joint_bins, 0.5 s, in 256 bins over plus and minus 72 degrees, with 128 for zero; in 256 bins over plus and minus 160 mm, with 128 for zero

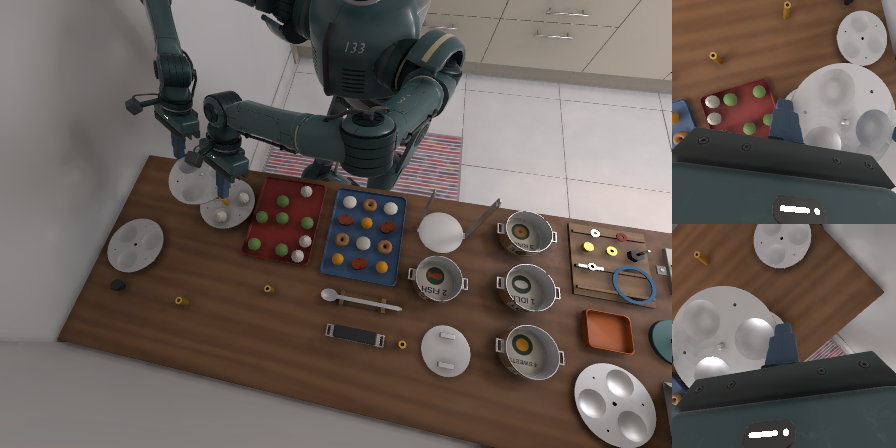R joints 121 43 -117 110 -100 65 69, 526 -182 200, 51 -1 -86, 0 -100 1, 0. L joints 113 12 -105 94 -99 76 85, 524 -2 204, 50 4 -86, 3 -100 -3, 0. Torso joints 343. Base. Camera 569 455 833, -24 -29 -93, -67 74 -6

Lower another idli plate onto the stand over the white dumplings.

129 129 128 131 127 129 130 0 129 129 128 132 128 129 130 0 128 128 128 128
